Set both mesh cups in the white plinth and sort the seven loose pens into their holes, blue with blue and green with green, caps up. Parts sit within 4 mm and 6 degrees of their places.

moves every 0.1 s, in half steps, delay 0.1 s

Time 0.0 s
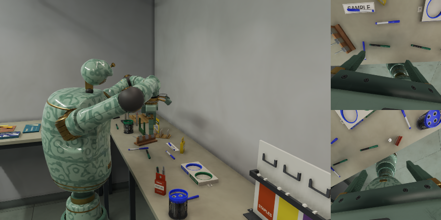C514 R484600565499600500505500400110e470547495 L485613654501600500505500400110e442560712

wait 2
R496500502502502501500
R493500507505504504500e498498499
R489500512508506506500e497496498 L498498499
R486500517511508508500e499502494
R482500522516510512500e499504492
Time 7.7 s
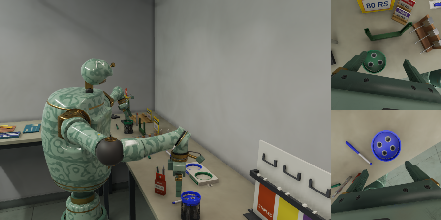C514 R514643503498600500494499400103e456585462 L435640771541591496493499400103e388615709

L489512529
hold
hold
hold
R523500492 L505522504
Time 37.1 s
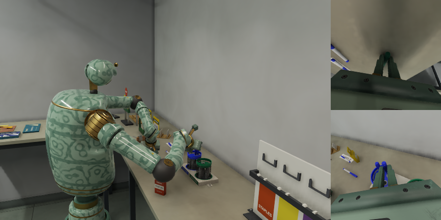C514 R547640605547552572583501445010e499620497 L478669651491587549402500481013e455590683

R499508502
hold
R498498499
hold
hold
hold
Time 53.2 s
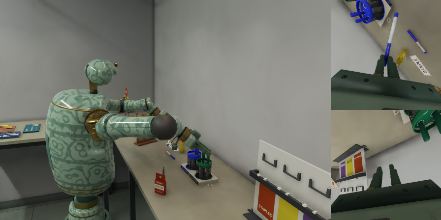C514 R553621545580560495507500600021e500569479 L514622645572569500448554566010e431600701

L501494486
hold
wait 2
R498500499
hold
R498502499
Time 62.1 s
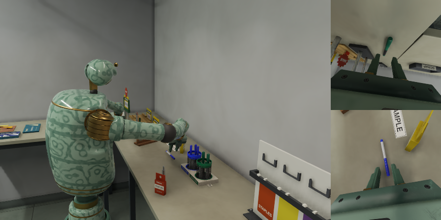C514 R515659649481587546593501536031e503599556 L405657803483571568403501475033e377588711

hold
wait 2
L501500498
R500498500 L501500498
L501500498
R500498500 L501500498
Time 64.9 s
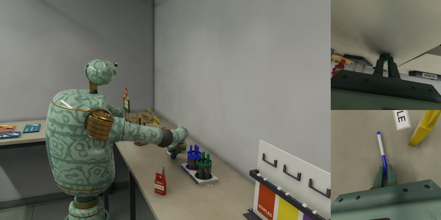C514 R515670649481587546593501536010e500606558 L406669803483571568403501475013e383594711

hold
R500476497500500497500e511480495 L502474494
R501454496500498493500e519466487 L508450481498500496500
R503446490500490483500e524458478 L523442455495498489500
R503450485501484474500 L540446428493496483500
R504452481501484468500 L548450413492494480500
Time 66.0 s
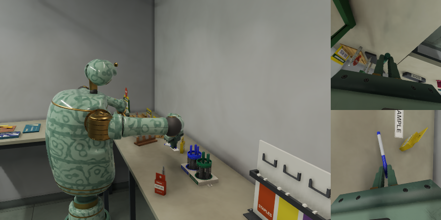C514 R516650642505589544579469553010e509587546 L422648773497579561407520469013e365579708

R499458467492484470500 L551472401488494482500
R497458466491482469500 L551472401486494482500
R497460466491482469500 L550474403486494482500
R497460466489484470500 L552474404487494483500
R500460463488484469500 L553474403487494483500
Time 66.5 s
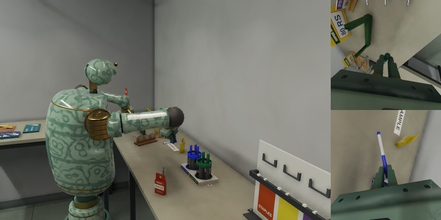C514 R515638633525587541556452567010e511575540 L435640747507585552413531461013e362577706

R501462461487484471500 L553476403486492482500
R499462460487484471500 L554476401486492482500
R501462461485486469500 L554476401486494482500
R504464461484486471500 L554478401486494485500
R505464459483486473500e488452486 L554480401486494485500
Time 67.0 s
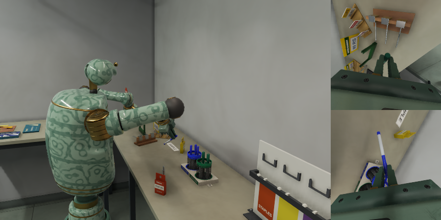C514 R516628622544582537530448580010e510563535 L450633721519588543422540452013e368579709

R508466459481486472500 L556480402484494484500
R512466457481488472500 L556478402484494484500e569520513
R516466457480488473500 L554476401486492485500e578514512
R520470458479488475500 L552478404485492487500
R523478468482492477500 L543486423487494488500
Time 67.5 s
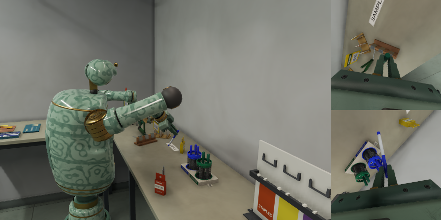C514 R518618610561573530506458591010e507552530 L464627694530590533432544442013e387585713

R521486478487494483500 L532490442490496490500
R510492490493496493500 L518492468
R502496497497500498500
L498500499
hold
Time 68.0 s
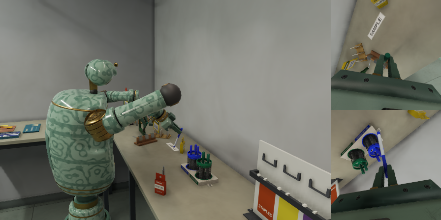C514 R523615605568568526496468595010e506549528 L472625681534590527437544436013e399587713

R498500499
hold
R507500497498498496500
R520498497491496489500
R535500493483494483500
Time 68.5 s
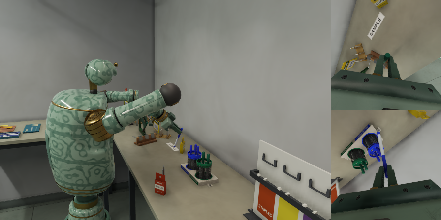C514 R523615605569568526496468595010e506549528 L472625681534590527437544436013e399587713

R546500491479492478500
R553500489476490475500
R553500489474492474500
R545500488476494478500
R533498492482494484500
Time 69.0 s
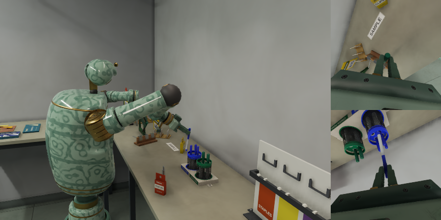C514 R536615603580557519484490598010e506550531 L472625681534590527437544436013e399587713

R518508496490496490500
R507526497
R501534498
R500532500
R498526499
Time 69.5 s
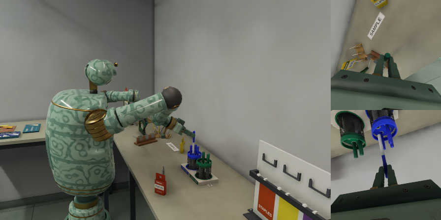C514 R541620602584552516481501598010e508554533 L472625681534590527437544436013e399587713

R498524499
R498536499
R498558499
R498566499
R498562499
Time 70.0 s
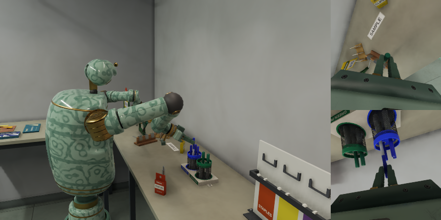C514 R541631602584552516481500598010e510561535 L472625681534590527437544436013e399587713

R497546500e509546501
R498526499e509542491
R498512499e505526494
hold
R500498500
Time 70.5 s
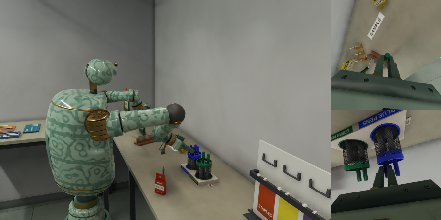C514 R541642602584552516481500598010e512572536 L472625681534590527437544436013e399587713

hold
hold
R500500500500500500509
hold
hold
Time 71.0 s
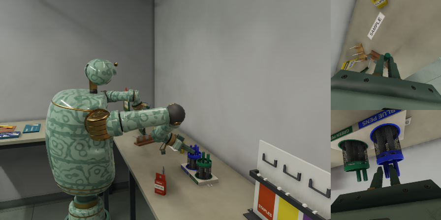C514 R541642602584552516481500598019e512572536 L472625681534590527437544436013e399587713

R498498499
R492474497 L504488491498500499500
R481430496 L513470475494498495500
R482416480499500504500 L526456454491496491500
R499434453499500509500 L533452433488494489500
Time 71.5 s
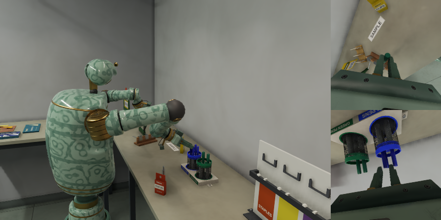C514 R538632601584552517480500598019e511567535 L474621678536590525438543434013e401586713

R515452432498500513500 L542456417485494489500
R521454424496500516500 L547464408485494489500
R519450422496502516540 L545470407485494489500
R518450424497502518540 L545474407484494488500
R517450426498500516526 L548480406484494488500
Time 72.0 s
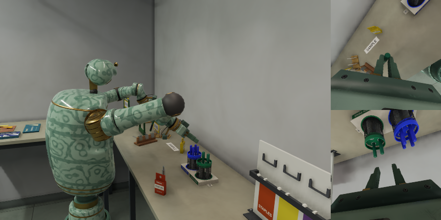C514 R542618582576564514481500598049e508555511 L486611655544588516447540425013e424581707

R518450424497500515500 L551486406484496488500
R519452422496500516500 L551488406484496488500e575508451
R519450422496500516500 L552490407481494489500
R519452422496500516500 L554492408483494490500
R519454422496500516500 L554494411483496490500
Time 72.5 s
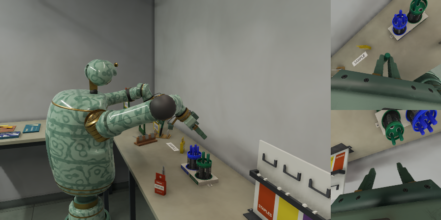C514 R547605562565575513480500598060e499553486 L500607629552585504455532417013e446579694

R517462428497502515500e468500452 L555498409483496490500
R512476442497502510500e476502465 L559502412483496490500e551530433
R508490461498500506500e485506479 L562504414481496489500e545536431
R504498484499500504500 L564506418480494490500e539538432
L559504429483496493500
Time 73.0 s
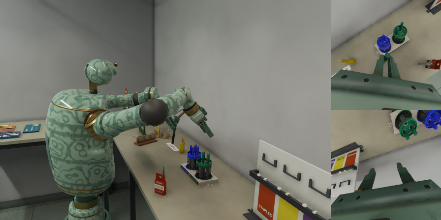C514 R551598546556582512480500598060e492554474 L517607604559581493461521410013e461584675

L547504445486498492500
L533504465490498493500
L515502486
R497500500
hold
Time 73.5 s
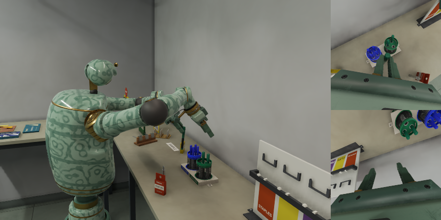C514 R551598547556582511480500598060e491554474 L526608594562577487464514408013e466589664

hold
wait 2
L500500503
hold
L499498502
hold
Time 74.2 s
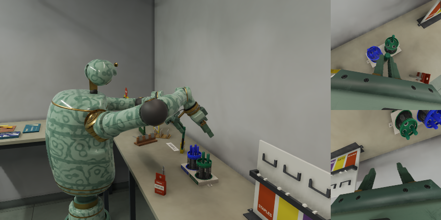C514 R551598547556582511480500598060e491554474 L526608594562577487464514408013e466589664

hold
L517502487497500498500
L535504471492498497500
L552506459488496496500
L562506451486496495500
L566510449485498494500
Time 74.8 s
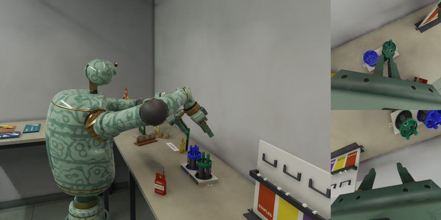C514 R551598547556582511481500598060e491554474 L533609589563576485465510407013e468591658

L562512451486498492500
L548514461487498493500
L530518475491498496500
L514528488
L502536497
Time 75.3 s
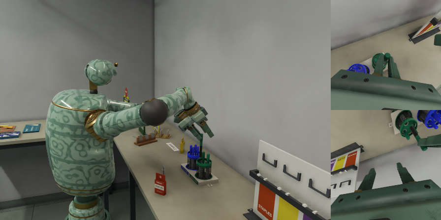C514 R551598546556582511481500598060e491554474 L548613578567571478468501405013e470595646

L498532499
L497528500
L497524500
L500526500
L500546500
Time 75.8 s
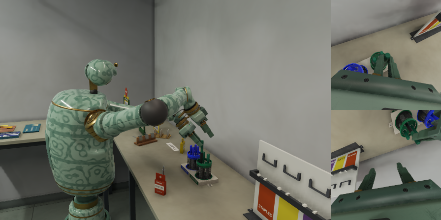C514 R551598546556582511480500598060e491554474 L549623577567571477468500405013e469601646

L498566499
L497566500
L497554500
L499536502
L499520502
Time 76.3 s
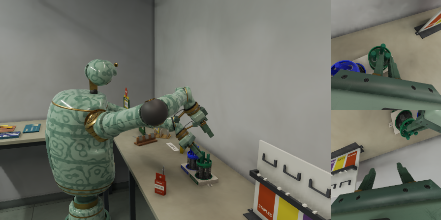C514 R551598547556582511480500598060e491554474 L549637577567571477468500405013e467609645

hold
L498502499
hold
hold
L499500502500500500510
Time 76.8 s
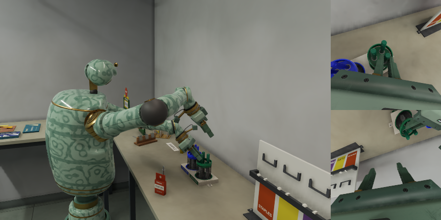C514 R551598547556582511480500598060e491554474 L549640577567571477468500405013e466610645

L499500502500500500508
hold
L498498499
L497490500
L488454503
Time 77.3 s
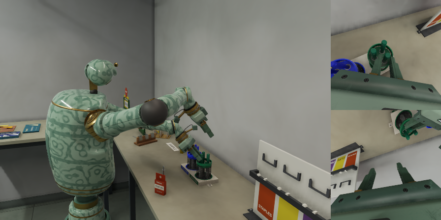C514 R551598546556582511480500598060e491554474 L549639578567571477468500405021e466610645

L477416508
L465408511e507460527
L458422514e504464532
L447432519e500472537
L438442522500500500539e497476542
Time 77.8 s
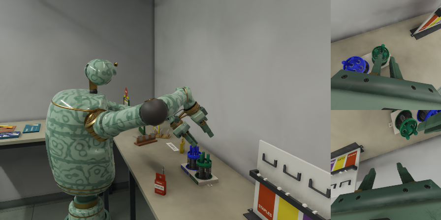C514 R551598546556582511480500598060e491554474 L540620580567570477468500405021e467603651

L442452520e497478535
L458464514e498482523
L477480508e499490512
hold
L498500499
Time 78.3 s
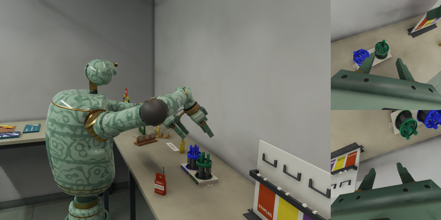C514 R551598546556582511480500598060e491554474 L529611584568570477468500405060e466598659

hold
hold
hold
hold
hold
